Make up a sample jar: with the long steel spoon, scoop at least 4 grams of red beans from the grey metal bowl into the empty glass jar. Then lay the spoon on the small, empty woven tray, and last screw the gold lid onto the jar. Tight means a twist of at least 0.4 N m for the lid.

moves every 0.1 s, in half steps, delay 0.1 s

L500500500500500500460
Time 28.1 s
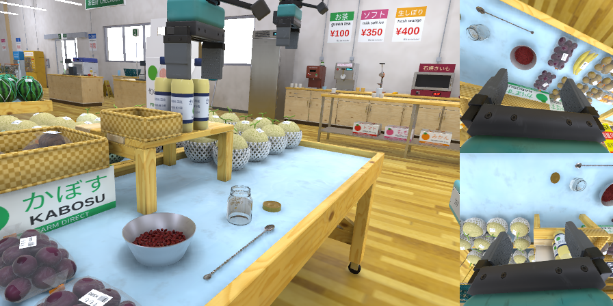C515 R541479504500600500459500409094 L485502380500600501458500409094

R497512497496504500500 L500510500500506500460
R492528490488508497500 L502524501500514500460
R486556478477518494500 L503550503500530500460
R480584467465528490500 L505574504500546500467
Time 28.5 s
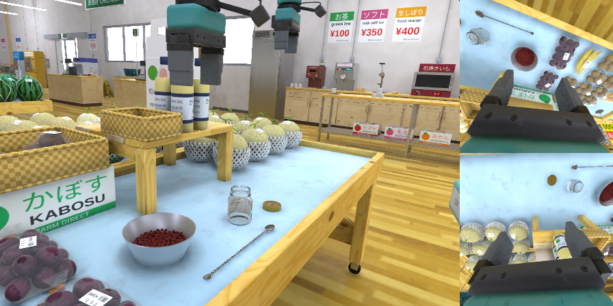C515 R540483502502600494455495411094 L485505381500600501451500413071

R474606461457534489500 L506592505500554500500
R469612457453538487500 L507600503500560500500
R469612457452542484500 L506600505500562500500
R469612457453542483500 L506602505500562500500
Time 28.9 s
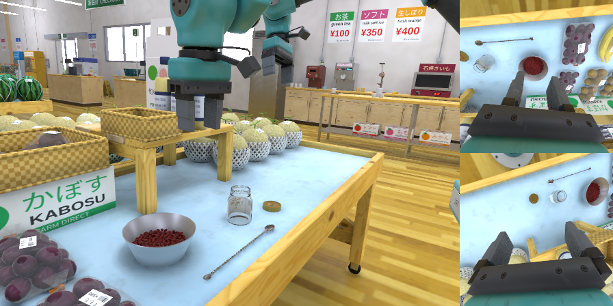C515 R535506493505592461432475432094 L486526382500600500420500440042

R469610457454542481500 L506602505500560500500
R467612456454544481500 L506602505500562500500
R468612459455544479500 L506602505500562500500
R467608461455544479500 L506600505500560500500
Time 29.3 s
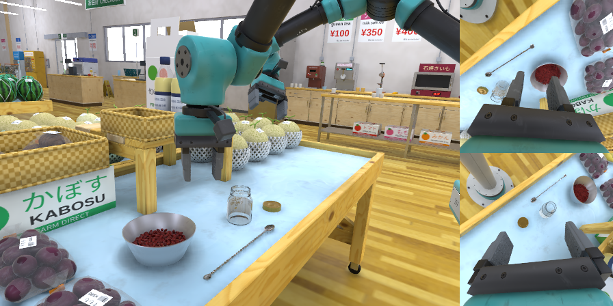C515 R528530484499573432411469468094 L487548383500600500402500482042

R465610462453544478500 L508604506500562500500
R465608462455544477500 L506600505502560501500
R464608464455544477500 L506598505502560501500
R466608464455544477500 L507596503500558500500
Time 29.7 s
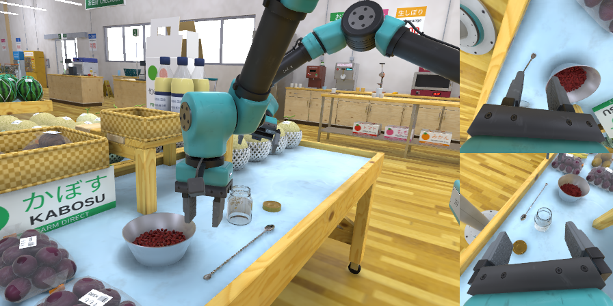C515 R520554475484548414402482508094 L488570384500600500404500528042

R470600464460534482500 L505578503500548500500
R475588464470524488500 L503552503500532500500
R481576465478514496500 L502528501500516500500
R486566465484506501500 L500512500500506500500
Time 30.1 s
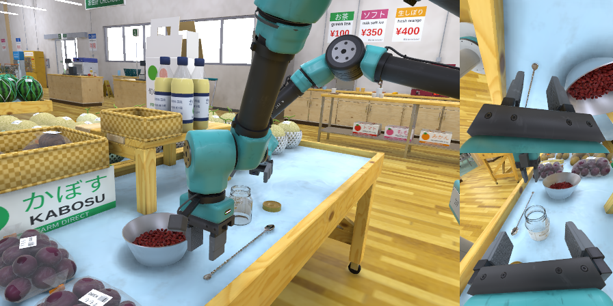C515 R514574467469527409405499533094 L490585385500600499418500557042

R489552471489500504500 L500502500
R493534481494500504500
R496518489
hold
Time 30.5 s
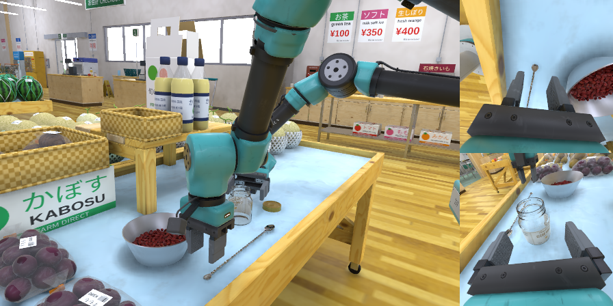C515 R512584462467519408406500534094 L490586385500600500418500558042

hold
R500500500
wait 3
R499504493 L503506503
R498508486 L508514510
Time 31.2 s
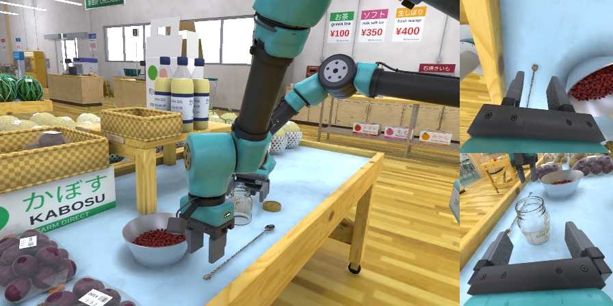C515 R512585461467519408406500534094 L490586385500600500418500558042

R494512475 L516524518
R492516465 L521532525
R492516461 L523538526
R490514465 L522538523
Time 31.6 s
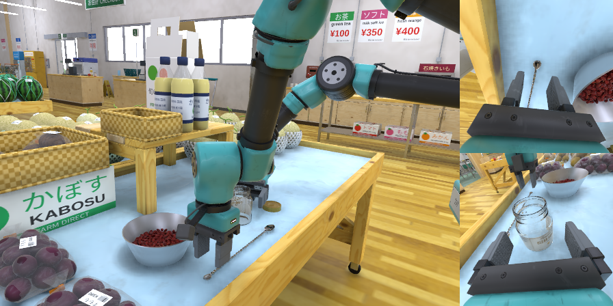C515 R511588455467519408406500534094 L493592389500600499418501558042

R489508471 L515532516
R490506473 L507526510
R494504480 L502522505
R497504488 L500518500
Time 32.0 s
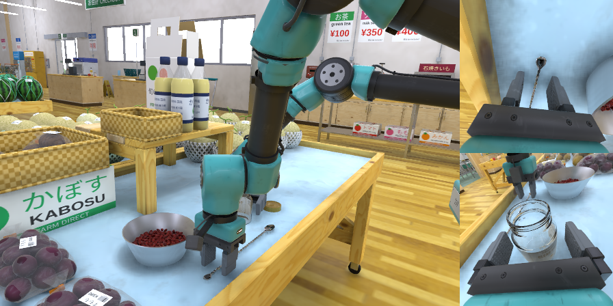C515 R509589449467519408406500534094 L496598392500600499418501558042

R498502495 L498512499
L499510497
L499512497
hold
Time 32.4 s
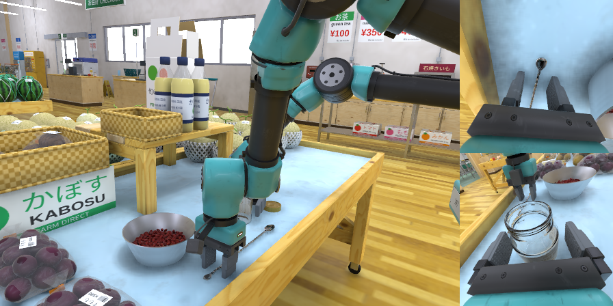C515 R508590448467519408406500534094 L496600393499600500418500558042

hold
L499506497
R500500500500500500460 L499502497501500498460
R500500500500500500460 L498500499501500498460
R500500500500500500460 L498500499498500499460
R500500500500500500460
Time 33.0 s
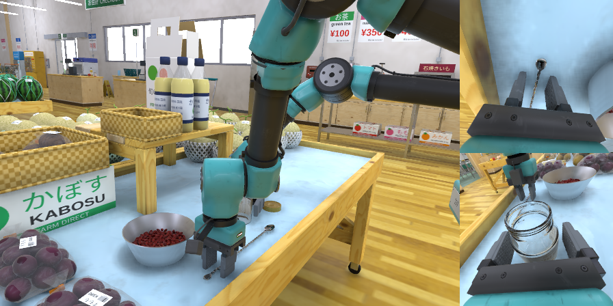C515 R508590448467519408406500534081 L496599392500600501418500558032

R500500500500500500460
R500500500500500500490
R500500500500500500490
R500500500500500500490
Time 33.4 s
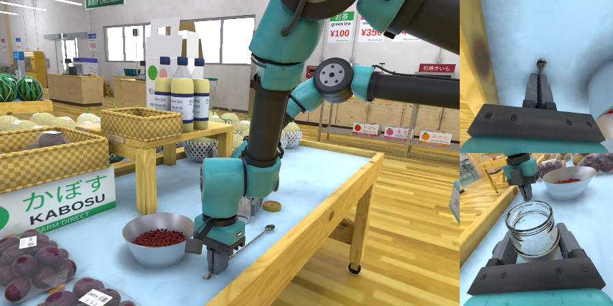C515 R508590448467519408406500534069 L496599392500600500418500558003

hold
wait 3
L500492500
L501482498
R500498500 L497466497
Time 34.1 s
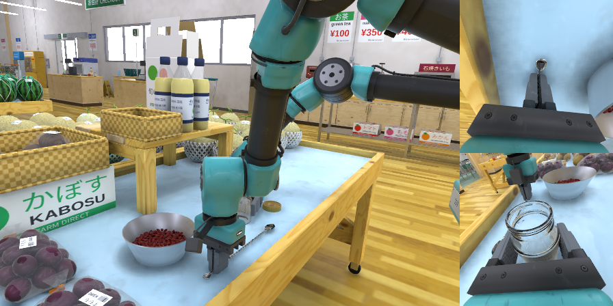C515 R508590448467519408406500534069 L496598392500600500418500558003

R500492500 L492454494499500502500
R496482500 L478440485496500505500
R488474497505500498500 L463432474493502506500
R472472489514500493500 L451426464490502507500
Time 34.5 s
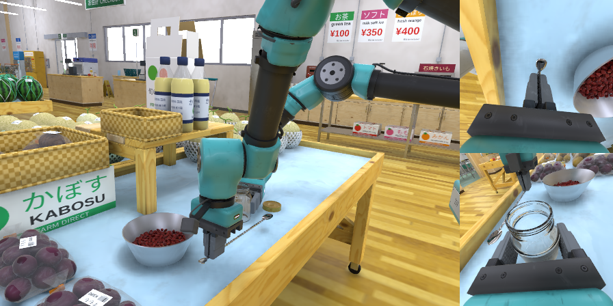C515 R508587448467520408406500534069 L492587390498600498418500558003

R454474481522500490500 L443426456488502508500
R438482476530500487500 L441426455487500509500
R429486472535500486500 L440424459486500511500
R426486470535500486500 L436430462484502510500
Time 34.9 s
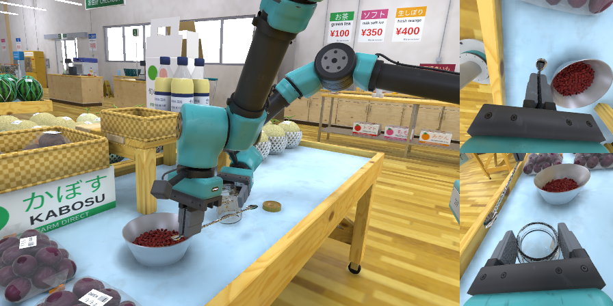C515 R497583443470539413406501533072 L480571380492599489419500559003

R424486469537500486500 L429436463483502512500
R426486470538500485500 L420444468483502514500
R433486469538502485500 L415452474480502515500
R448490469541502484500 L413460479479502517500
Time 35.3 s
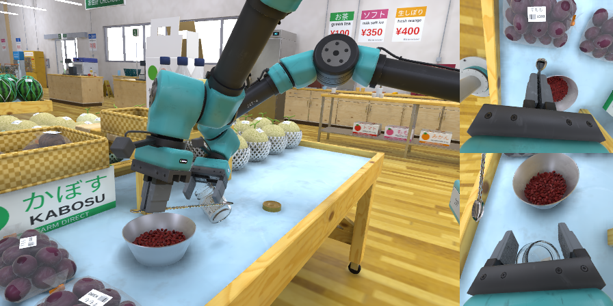C515 R481579437476564427406503533073 L464557373483596476420500560003

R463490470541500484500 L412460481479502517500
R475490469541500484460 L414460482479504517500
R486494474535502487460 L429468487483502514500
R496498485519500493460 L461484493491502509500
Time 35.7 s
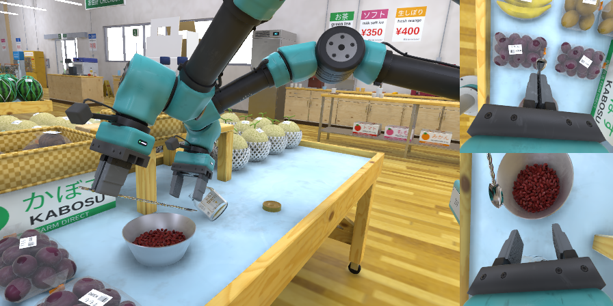C515 R474577430485585449406504535049 L446548368472588462421501561003

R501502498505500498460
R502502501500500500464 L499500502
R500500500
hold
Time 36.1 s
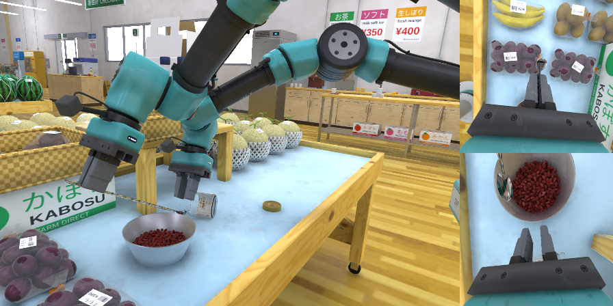C515 R474577429486587453406504535013 L443547368469587461421500562003

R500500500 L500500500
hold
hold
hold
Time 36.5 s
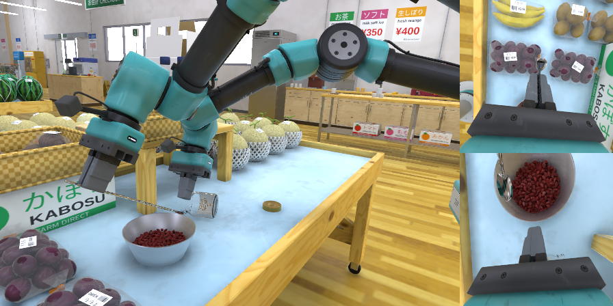C515 R473577429486587453406504535000 L443547368469587461421500562003

hold
R507498503504486506540
R515496507508468512540
R526492510512444521540
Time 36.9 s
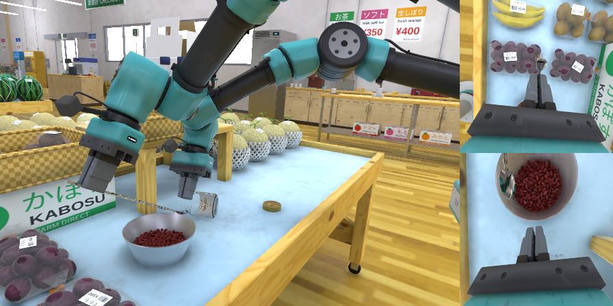C515 R474577430487588454404500528008 L443547368469587461421500562003

R535490514517424530540
R538486518517412534540
R538488518517406534540
R535490519517404534540
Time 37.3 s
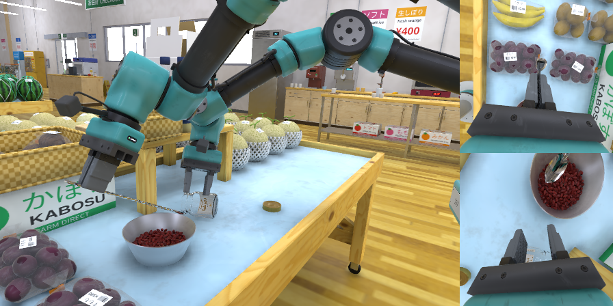C515 R482574433492591458407478471044 L443547368469587461421500562003

R534492518515404534540
R532494517513402530537
R527494517513402528500
R526496516512402527500
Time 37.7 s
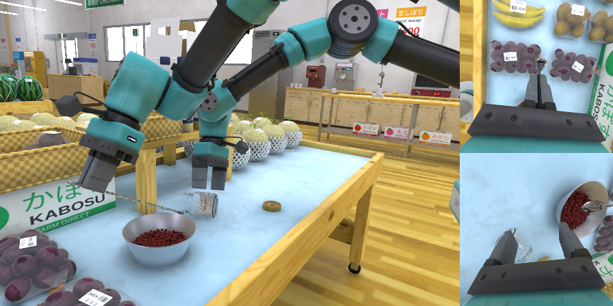C515 R489573437498593464457467416080 L443547368469587461421500562003

R526496516510400527500
R521498516509400524500
R518500517507400523500
R517502516505400522500
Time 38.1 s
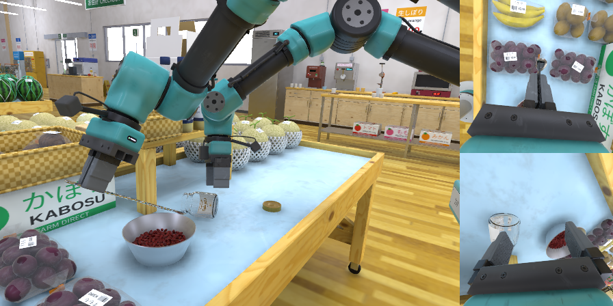C515 R494572440503596471533472410094 L443547368469587461421500562003

R515502516504402520500
R513504515503400517500
R510506516501398516500
R506508516500398513500
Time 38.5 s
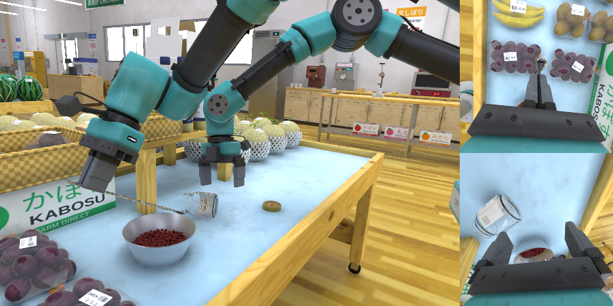C515 R497573444509597478589483457094 L443547368469587461421500562003

R504508515500398513500
R502508514499398513500
R501510516498398510500
R500514515497398507500
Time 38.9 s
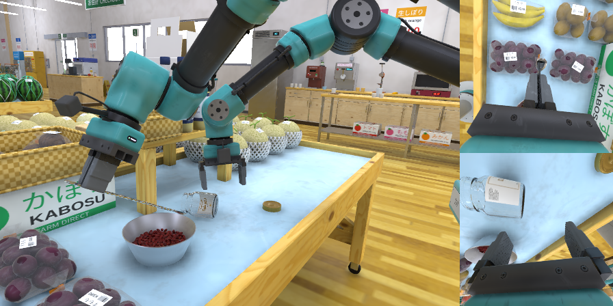C515 R498575447513598486594492532094 L443547368469587461421500562003

R495514515495400506500
R493514515494400504500
R492514512495408502500
R493512510495430502500
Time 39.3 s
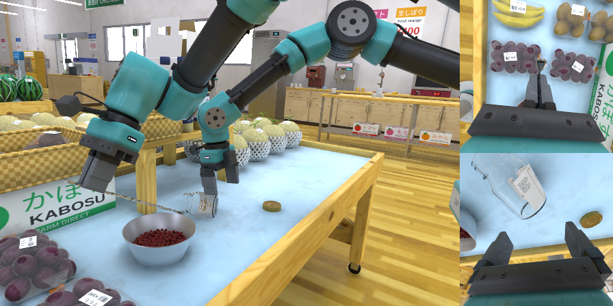C515 R497578450518598493547498588094 L443547368469587461421500562003

R495506506496454500500
R497504503498476499500
hold
hold
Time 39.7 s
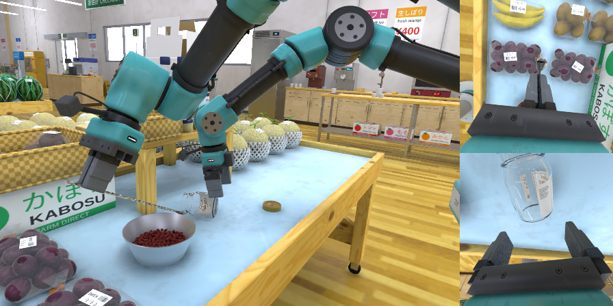C515 R496579452519598496519500598094 L443547368469587461421500562003

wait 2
R497506501
R490516502
R483528503
R476538504
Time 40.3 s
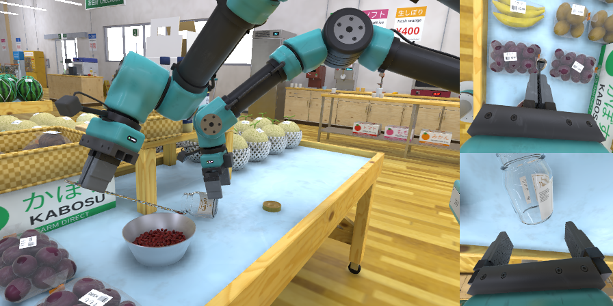C515 R495581452519598496519500598094 L443547368469587461421500562003

R472542507
R472540507
R473534505
R473526505
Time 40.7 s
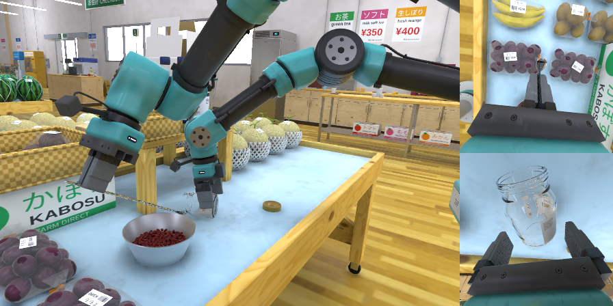C515 R489589453519598496519500598094 L443547368469587461421500562003

R476516504
R479512503
R483510503
R490508502
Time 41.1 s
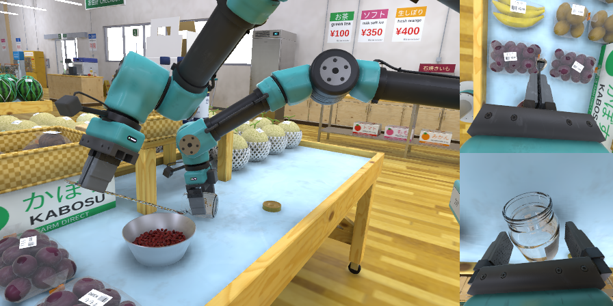C515 R484593454519598496519500598094 L443547368469587461421500562003

hold
hold
hold
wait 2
R500500500500500500460
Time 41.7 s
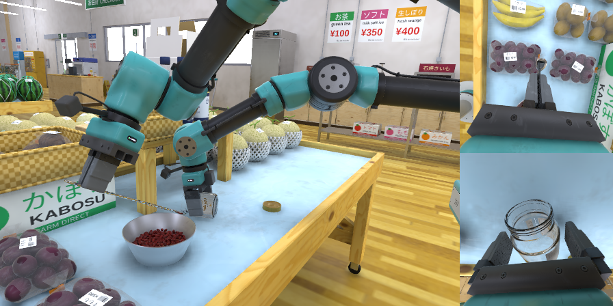C515 R483594454519598496519500598094 L443547368469587461421500562003

R500500500500500500460
R500500500500500500460
R500500500500500500460
R500500500500500500460
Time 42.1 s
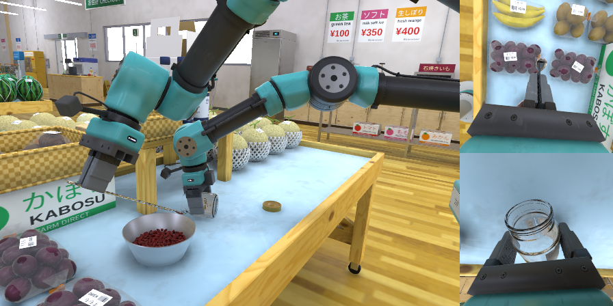C515 R483594454519598496519500598070 L443547368469587461421500562003

R500500500500500500490
R500500500500500500490
R500500500500500500490
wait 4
R503494499
R507488499
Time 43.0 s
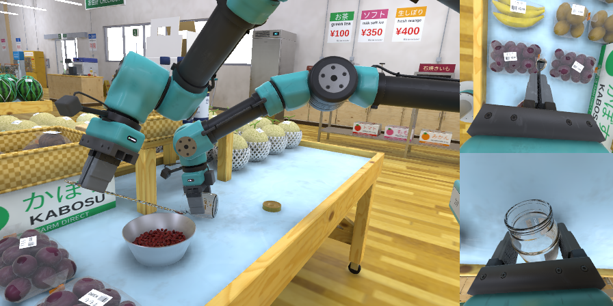C515 R483594454519598496519500598069 L443547368469587461421500562003

R517476497
R529466494
R546458491500502500500
R555458490500508500500
